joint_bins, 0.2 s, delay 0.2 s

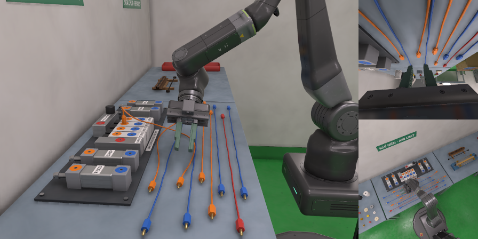R joints -7 31 90 57 62 66, 508 184 875, 7 75 -65, -100 2 -8, 24. Torso joints 320. Base. Camera 457 857 1194, 9 -93 -34, -100 -9 -1

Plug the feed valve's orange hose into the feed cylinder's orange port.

128 128 129 128 127 131 56 128 128 128 128
